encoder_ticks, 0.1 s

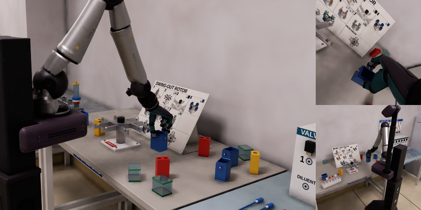R joints 41 33 14 125 -27 -14 5, 458 -156 134, 0 0 -100, 99 -15 0, 36, tips 15 22 124, 23 73 125, 6 73 125, -10 40 59, -21 40 54. Torso joints 754. Base. Camera -640 -1048 589, 75 62 -23, 64 -77 3
2513,2426,2205,3473,1742,1889,2106,36,15,22,124,23,73,125,6,73,125,-10,40,59,-21,40,54,754,0,0,2048

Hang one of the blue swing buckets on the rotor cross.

2642,2312,2377,3471,1693,2031,2173,21,18,55,112,22,56,121,6,56,119,-10,41,57,-21,40,52,754,0,0,2048
